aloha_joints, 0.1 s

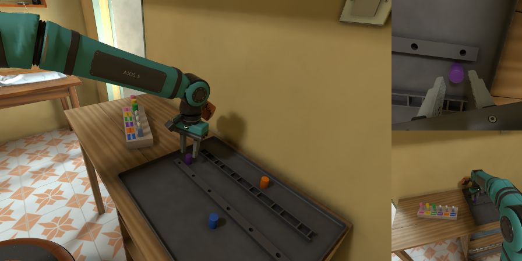R joints 13 9 103 0 68 -29, 710 -152 825, 0 0 -100, -26 96 0, 38. Camera 289 -605 1278, 60 61 -51, 73 -68 5
[0.231, 0.163, 1.800, 0.002, 1.179, -0.499, 0.34]

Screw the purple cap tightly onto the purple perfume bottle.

[0.231, 0.173, 1.826, 0.002, 1.143, -0.498, 0.34]
